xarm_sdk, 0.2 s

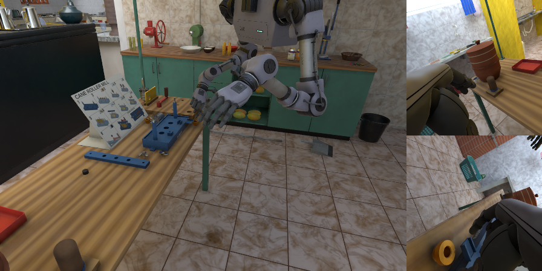R 232 -252 77, 44 -9 -89, 39 92 10, 36, tips 15 12 124, 24 81 126, 5 44 74, -11 40 66, -27 37 59. L 458 326 324, 39 -15 -91, -86 -41 -30, 96, tips 15 12 123, 26 -105 124, 5 -106 125, -16 -106 122, -40 -102 103. Base. Camera 821 917 645, -42 -77 -48, -88 48 1
right.set_servo_cartesian([231.7, -252.0, 77.5, 173.9, 26.1, 154.3])
right.set_gripper_position(316)
right.move_thumb(14.9, 11.5, 124.3)
right.move_index(23.6, 80.9, 125.6)
right.move_middle(5.0, 43.6, 74.3)
right.move_ring(-11.3, 39.8, 65.7)
right.move_little(-27.0, 37.3, 59.4)
left.set_servo_cartesian([457.7, 326.1, 323.7, -161.5, -16.7, -70.1])
left.set_gripper_position(850)
left.move_thumb(15.0, 12.0, 123.1)
left.move_index(25.9, -105.5, 124.4)
left.move_middle(5.0, -106.2, 125.3)
left.move_ring(-16.1, -106.3, 121.7)
left.move_little(-39.7, -102.0, 103.2)
base.move(0.0, 0.0, 0.0)

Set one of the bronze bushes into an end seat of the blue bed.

right.set_servo_cartesian([230.9, -253.0, 56.5, 173.6, 26.5, 154.1])
right.set_gripper_position(313)
right.move_thumb(14.9, 11.8, 123.9)
right.move_index(23.5, 81.3, 125.7)
right.move_middle(5.0, 43.6, 74.4)
right.move_ring(-11.5, 39.8, 65.2)
right.move_little(-27.2, 37.2, 59.5)
left.set_servo_cartesian([457.8, 326.3, 323.8, -161.5, -16.6, -70.1])
base.move(0.1, -0.2, 0.0)
